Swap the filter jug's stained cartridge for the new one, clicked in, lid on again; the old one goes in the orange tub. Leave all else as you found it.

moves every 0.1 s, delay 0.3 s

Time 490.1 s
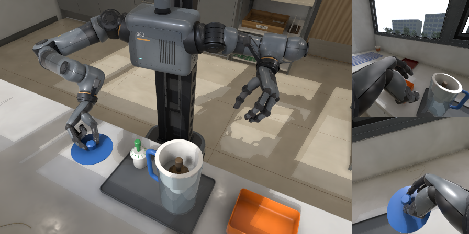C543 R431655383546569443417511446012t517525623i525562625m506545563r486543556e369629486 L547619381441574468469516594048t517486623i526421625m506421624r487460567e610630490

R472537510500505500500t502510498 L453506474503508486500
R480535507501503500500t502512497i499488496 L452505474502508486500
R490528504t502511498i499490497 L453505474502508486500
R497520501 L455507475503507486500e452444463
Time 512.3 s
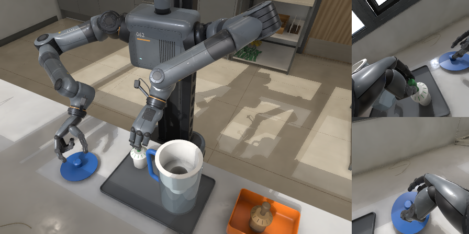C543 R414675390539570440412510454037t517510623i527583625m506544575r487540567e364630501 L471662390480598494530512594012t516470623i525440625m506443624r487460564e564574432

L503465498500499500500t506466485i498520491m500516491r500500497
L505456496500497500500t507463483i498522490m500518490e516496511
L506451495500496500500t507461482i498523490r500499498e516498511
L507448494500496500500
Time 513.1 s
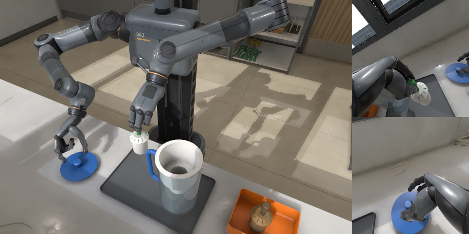C543 R414675390539570440412510454037t517510623i527583625m506544575r487540567e364630501 L473636388480598493525512596012t516470623i525440625m506443625r487459558e573571440

L512454489500495500500
L515465485500496500500
L519476481
L525487475500497500500
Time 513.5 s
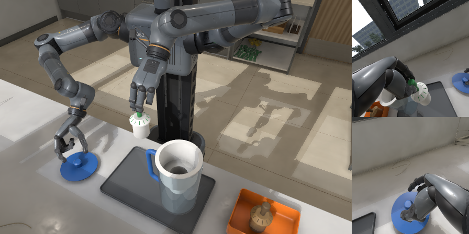C543 R414675390539569440412510454037t517510623i527583625m506544575r487540567e364630501 L477613384481598492519512597012t516470623i525440625m506443625r487458557e575569443

L531493469499496500500
L535498465499496500500
L536500465500496500500
L533502468500496500500t508462481r500499500e506509497
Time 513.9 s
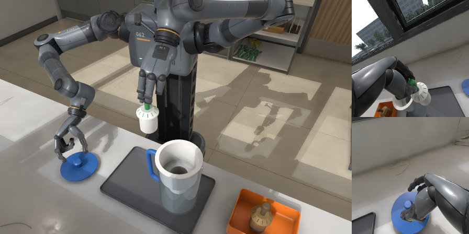C543 R413675390539569440412510454037t517510623i527583625m506544575r487540567e364630501 L485602376481598491514512598012t515470623i525440625m506443625r486458556e577569444

L527504473500496500500
L518507482500497500500
L509508491499498500500
L503505497
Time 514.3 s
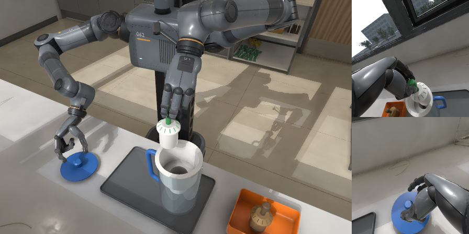C543 R414675390539570440412510454037t517510623i527583625m506544575r487540567e364630501 L500602361482598490509512599012t516470623i525440625m506443625r486457556e581573444

L501502499
hold
L500500500
hold
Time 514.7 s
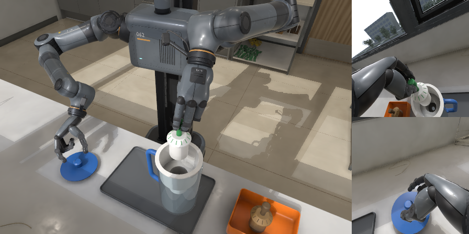C543 R414675390539570440412510454037t517510623i527583625m506544575r487540567e364630501 L505605356482598489505512599012t516470623i525440626m506443625r486457556e582574444

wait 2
L500506501
L500515501
L501526500499500500500
L502533500t508462482i498524489
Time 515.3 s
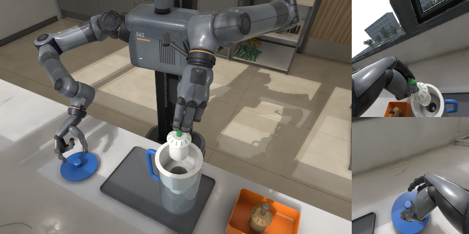C543 R414675390539570440412510454037t517510623i527583625m506544575r487540567e364630501 L505605356482598489505512599012t516470623i525440626m506443625r486457556e582574444

L501534500499500501500
L500530501
L500523501
L500515500e498497500
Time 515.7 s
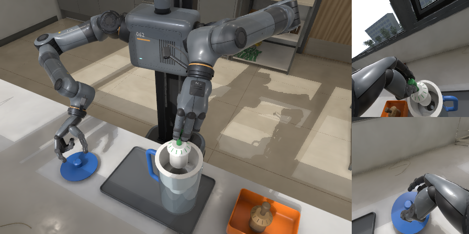C543 R414675390539570440412510454037t517510623i527583625m506544575r487540567e364630501 L505615356482598488506513599012t516470623i525440626m506443625r486457556e583576444

L500511500e497496501
L500510501e498498500
L500512501
L500513500
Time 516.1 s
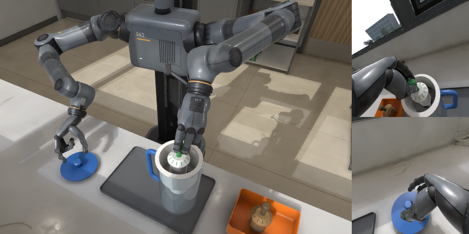C543 R414675390539570440412510454037t517510623i527583625m506544575r487540567e364630501 L505626356481597488505514599012t517470623i525440626m506443625r486457556e584576444

L500517500
L500521500
L500522500
L500519500
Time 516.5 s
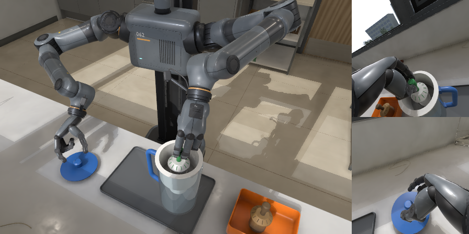C543 R414675390539570440412510454037t517510623i527583625m506544575r487540567e364630501 L505631356481597487505514599012t517470623i525440626m506443625r486457556e583576444

L500514500
L500511500
L500509500
L500510501
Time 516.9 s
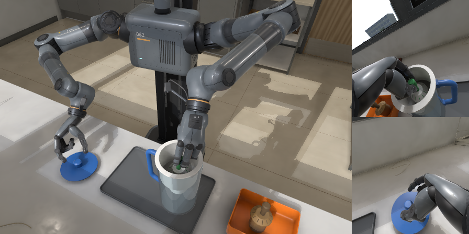C543 R414675390539570440412510454037t517510623i527583625m506544575r487540567e364630501 L505640356481597488505514599012t517470623i525440626m506443625r486457556e582576442

L501513500
L501516500
L501516500t504462482i498523490m500518490
L501516499
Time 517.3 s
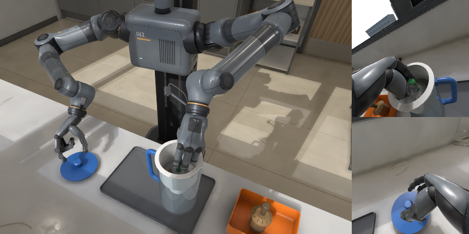C543 R414675390539569439412510454037t517510623i527583625m506544575r487540567e364630501 L505642356481597486505515599012t518470623i525440626m506443624r486457556e582576442

L501516499
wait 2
L501511500
L501506500
L501501499
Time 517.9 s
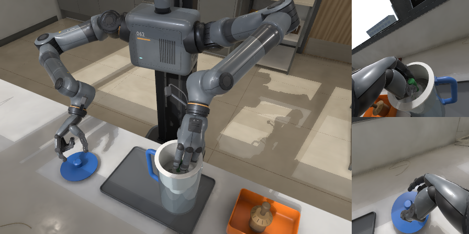C543 R414675390539569439412510454037t517510623i527583625m506544575r487540567e364630501 L505643356480597486505516599012t517469623i525439626m506443624r486457556e581576442

L501497500
L500496500
L500496500
L500496500
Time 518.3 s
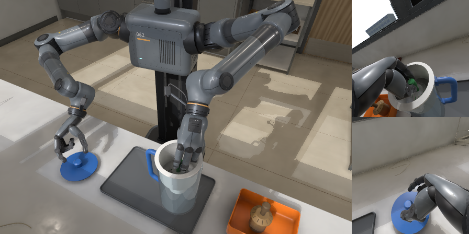C543 R414675390539570440412510455037t517510623i527583625m506544575r487540567e364630501 L505642356481597487505514599012t517469623i525439626m506443625r486457556e582576442

hold
hold
hold
R501505500t500506500i499495500 L500502500t507467485i498521491m500517490
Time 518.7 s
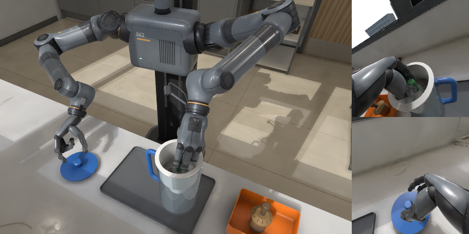C543 R413675390539570440412510455037t517510623i527583625m506544575r487540567e364630501 L505642356481597488505514599012t515469623i525440626m506442625r486457556e582576442

R501510499 L500504500t506470488i498519493m500515492
R501515499i500495500 Lt506472489i499517493m500514492
R501518499t500503500i500495500 L500501501t505474490m500513493
R501517500t500503500i500495500 Lt505475491i499516494m500512494
R500513500t500503500i500495500 Lt504476492
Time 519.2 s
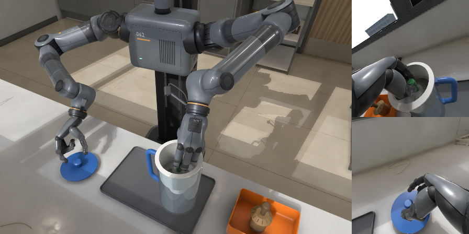C543 R414677389539569440412510454031t517514623i526579625m506544575r487540567e364631501 L505642356481597487505514599012t516469623i525440626m506442625r486457556e581576442

Rt500504500i500495500 Lt504477492i499515494m500511494
R500502500t500504500i500495500 Li499515495
Rt500504500i500495500 L500501500t504477493i499514495
Rt500504500i500495500 Lt504478493m500511495
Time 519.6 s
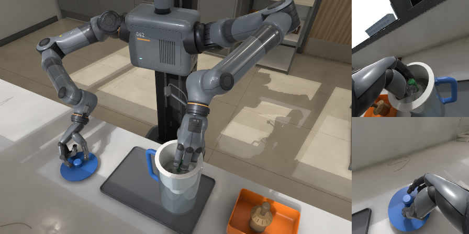C543 R414684389539569440412510454025t517517623i526573625m506544575r487540567e365635500 L505642356481597487505514599012t516470623i525439626m506443625r486457556e582576442

Rt500504500i500495500
Rt500504500i500495500
Rt500504500i500495500
Ri500496499
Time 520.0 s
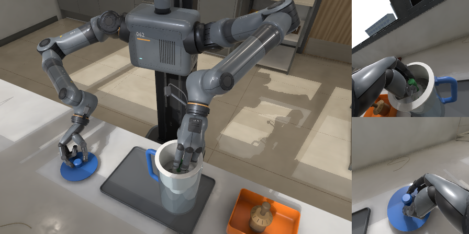C543 R414685389539569440412510454017t517522623i525567625m506544575r487540567e366635500 L505642356481597487505514599012t516470623i525439626m506442625r486457556e582576442

Rt501511497i499489496m500500497r500500498
Rt502519495i499482493r500500497
Rt502521494i498481492m500500497r500500497
Rt502521494i498480492m500500497r500500497
R500499500t503521494m500500497r500500497 Lt504483495i499511496m500508496
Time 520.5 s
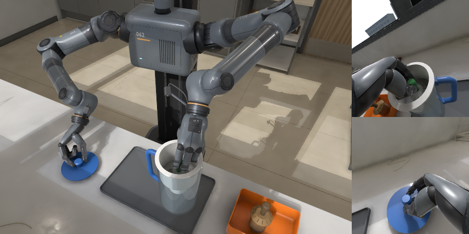C543 R414685389539569440412510455012t517525623i525563625m506544573r487540566e366635500 L505642356481597488505514599012t516470623i525439626m506442625r486457556e582576442

R500494500m500500497r500500497 Lt501494499i500504499m500503499
R500487500m500500497r500500497 L500500500t500501500i500499500m500499500
R503476499 L500499500t500501500i500499500
R509467497500499500500t505520494m500500497r500501497 L500498500t500502500i500498500m500498500
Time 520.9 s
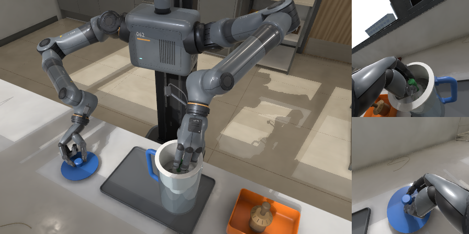C543 R414684389539569440412510455011t515526623i525563624m506544569r487540562e365635500 L505642356481597488505514599013t517470623i525439626m506442625r486457556e582576442

R519462493499496500500 L500492500t500502500i500498500m500498500
R527462490499495500500 L500485500t500505499i501494499m500493499r500501502
R532462488500494499500t506520494m500501498r500501499 L501475500t500509500i501490499m500487499r500501505
R534463488500494499500 L502470500t500506500i501492499m500490500r500501505
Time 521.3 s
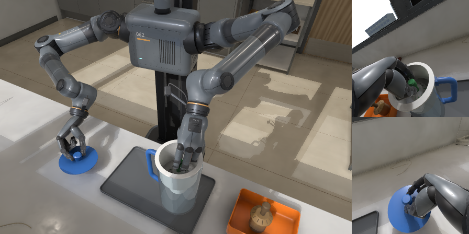C543 R417673388540569440412510453011t514526623i525563624m506544566r487541558e365631499 L505642356481597488505514599018t516473624i525437626m506440625r486457556e582576442

R534463488500494500500 L507471500500498502500t501502500r500501505
R534463488499494500500 L514477500500495505500i500499500r500501505
R535463488499495499500 L523484500499492509500i500501500r500501504
R535463488500495499500 L530491499499489512500t500499500i500501500r500501503
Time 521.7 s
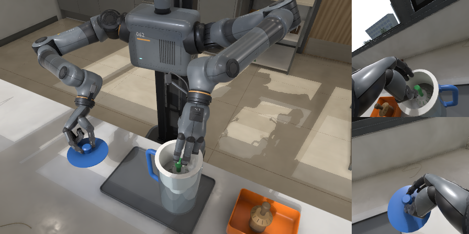C543 R431657383545569443417511446011t515526623i525563624m506545564r487542557e367628490 L506631356481597487505514599035t516480623i526428625m506428624r487458561e583575444

R535463488500494500500 L534495499499488514500
R535464488499494500500 L534496499499488514500
R536466487499494499500 L534496500499488514500
R538469486499494499500t506520494i498480492r500501500 L534496500499488514500
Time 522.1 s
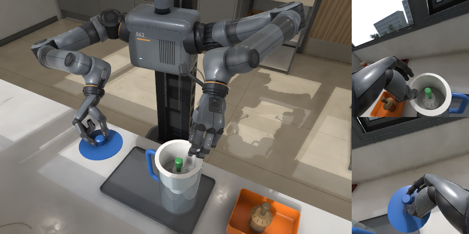C543 R445641378550568447421511439011t515526623i525563624m506545564r487542557e373624477 L516625355469594483489515598034t517479623i526428625m506428625r487460566e591579449

R541478486499495500500 L534497499499488514500
R544487485500495500500 L534497499499488514500e515521520
R546494484500495499500 L534496499499488514500
R547497483499494499500e534498478 L533497500499488513500
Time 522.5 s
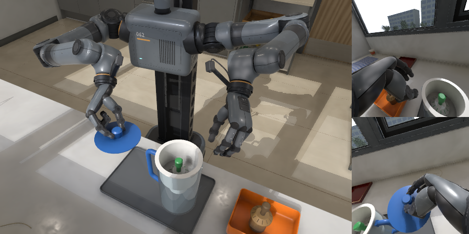C543 R462627372555568451427511432011t515526623i525563624m506545564r486543557e383618464 L530623355454585474469512594034t517478623i526428625m506428625r487460567e601590457

R547500483499494500500e536499480 L529496500499489512500
R546501484499494500500e538498482 L525498500499491510500
R542501486499495499500 L518499500499493508500
R536501488499496499500 L511499500500495505500
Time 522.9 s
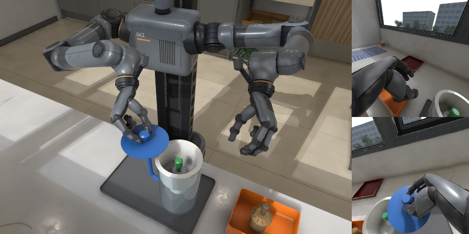C543 R482625365559568456433511427011t516526623i525563624m506545564r486543557e397615453 L544621354443574464451505587034t517478623i526428625m506428625r487460567e607599466

R525500491499497499500 L505499500500498502500
R514500494 L502499500
R506500497
R503499499
